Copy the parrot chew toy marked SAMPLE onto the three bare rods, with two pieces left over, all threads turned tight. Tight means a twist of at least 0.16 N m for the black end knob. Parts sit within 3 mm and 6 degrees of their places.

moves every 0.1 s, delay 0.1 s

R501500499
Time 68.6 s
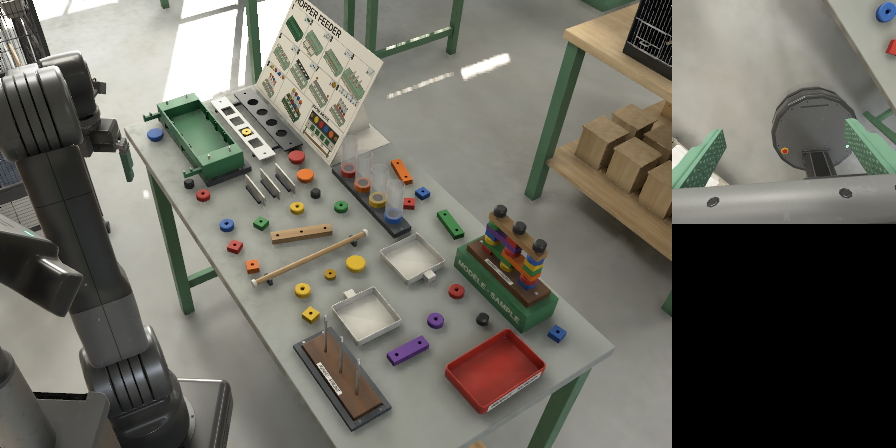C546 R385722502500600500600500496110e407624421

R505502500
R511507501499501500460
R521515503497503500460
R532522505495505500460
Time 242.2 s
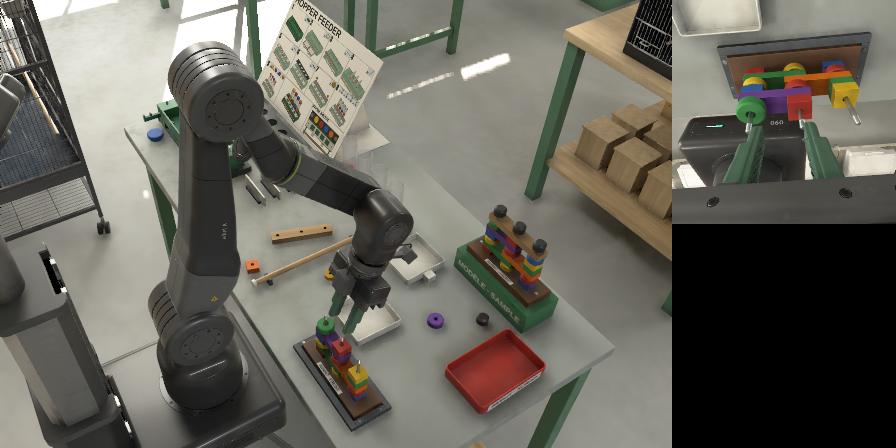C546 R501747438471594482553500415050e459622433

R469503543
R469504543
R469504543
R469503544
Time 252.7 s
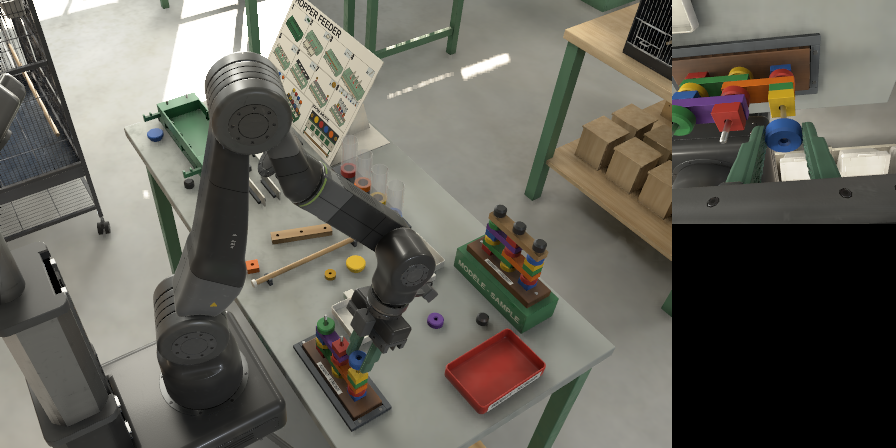C546 R512754416471594482553500415033e474626430

R499514501
R499508501500500500510
R499503500
hold
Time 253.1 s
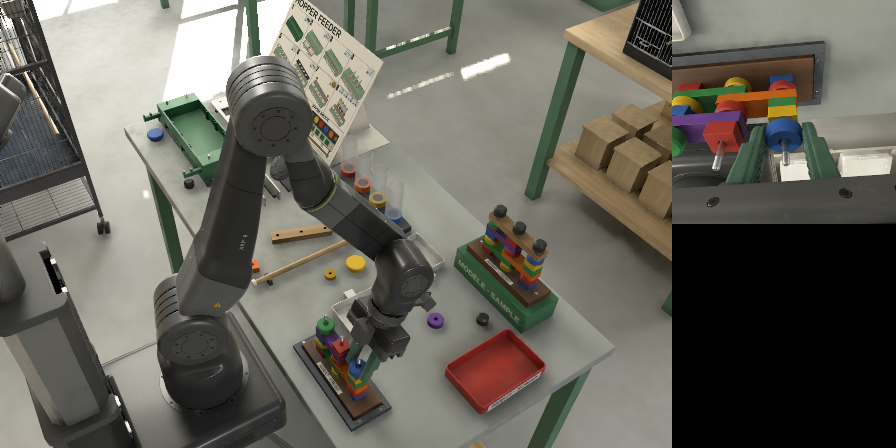C546 R512759416470594482553500415033e478627431

hold
hold
hold
R502491502
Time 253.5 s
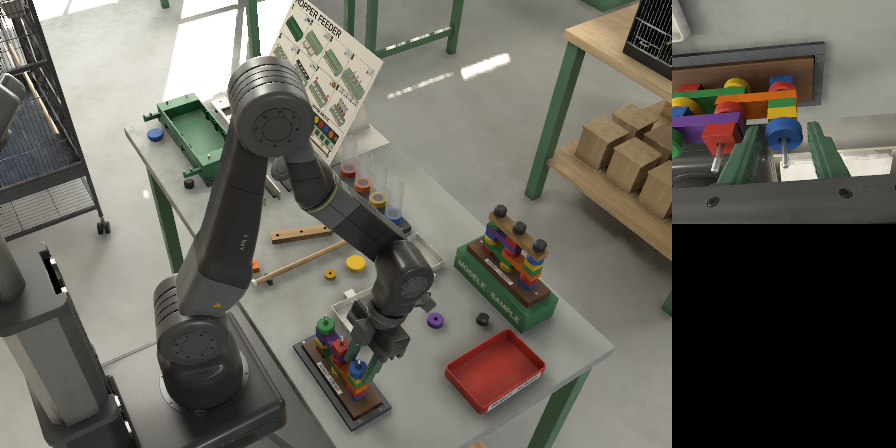C546 R512760416470594482553500415043e479627431

R504482505
R501480514500502500500
R496483525500503500500
R490492537500503500500
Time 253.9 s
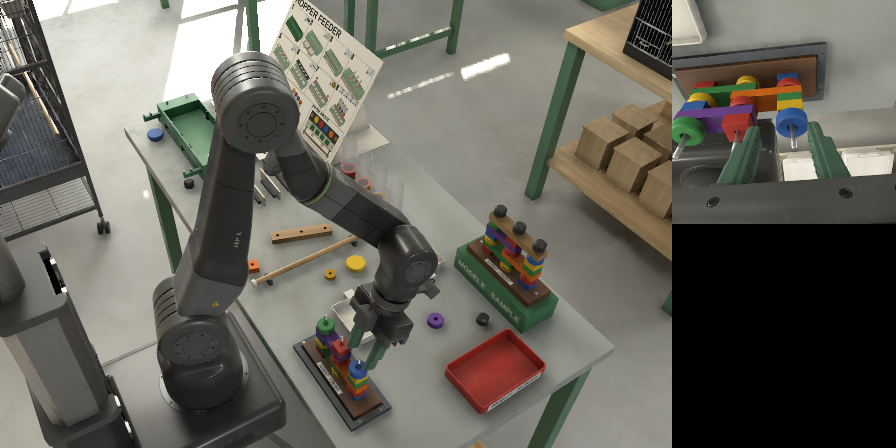C546 R512752422470594482551500414043e472625432

R485502547500504500500
R484507551500505500500
R484508552501505500500
R483507551501504500500
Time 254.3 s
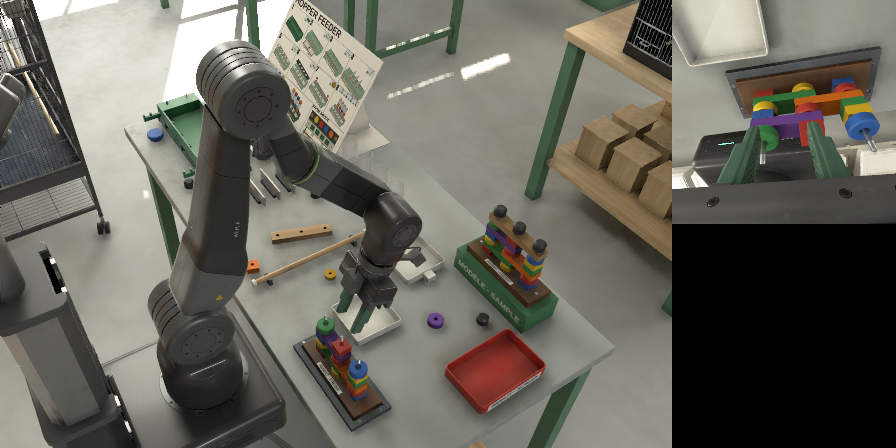C546 R506754444469594484546499411043e469625439

R483507551501504500500
R483507551501505500500
R484508551501505501500
R484508552501505501500
